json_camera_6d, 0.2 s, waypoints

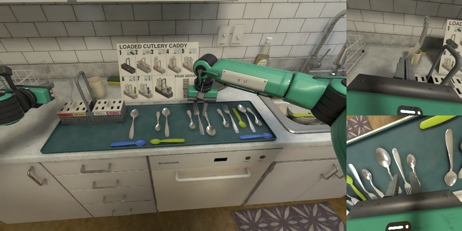R 113 -15 696, 0 75 66, -100 -4 5, 26. L -486 -118 629, -6 -48 87, 99 4 10, 2. Base. Head -3 41. Camera 1445, 0 -75 -66
{"right": {"position": [0.113, -0.015, 0.696], "rotation": [-0.063, 0.662, -0.747, -0.998, -0.044, 0.045], "gripper": 0.026}, "left": {"position": [-0.486, -0.118, 0.629], "rotation": [0.086, -0.874, -0.478, 0.994, 0.044, 0.097], "gripper": 0.002}, "base": [0.000, 0.000, 0.000], "head": [-0.057, 0.719]}

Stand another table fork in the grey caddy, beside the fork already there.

{"right": {"position": [0.124, -0.003, 0.702], "rotation": [0.059, 0.661, -0.748, -0.998, 0.037, -0.046], "gripper": 0.026}, "left": {"position": [-0.497, -0.136, 0.657], "rotation": [0.036, -0.886, -0.462, 0.996, -0.005, 0.087], "gripper": 0.000}, "base": [0.000, 0.000, 0.000], "head": [-0.056, 0.719]}
